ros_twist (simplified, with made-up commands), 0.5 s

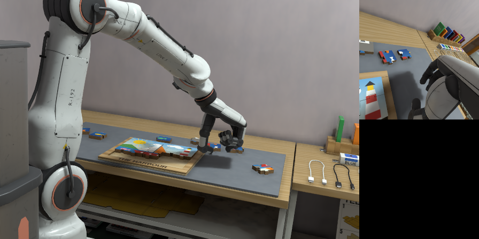R 583 -249 45, 2 0 -100, 69 -72 1, 27, tips 24 33 155, 23 101 157, 9 62 105, -14 57 94, -31 56 85. Base. Camera -592 -445 434, 93 27 -24, 29 -95 8

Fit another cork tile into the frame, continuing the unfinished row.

twist: {linear: {x: 0.017, y: -0.122, z: 0.001}, angular: {x: 0.00, y: 0.00, z: -1.40}}
gripper: {position: 0.027}
thumb: {thumb_x: 0.000, thumb_y: 0.000, thumb_z: 0.000}
index: {index_x: 0.000, index_y: 0.000, index_z: 0.000}
middle: {middle_x: 0.000, middle_y: 0.000, middle_z: 0.000}
ring: {ring_x: 0.000, ring_y: 0.000, ring_z: 0.000}
little: {little_x: 0.000, little_y: 0.000, little_z: 0.000}
cmd_vel: {linear: {x: 0.000, y: 0.000}, angular: {z: 0.000}}
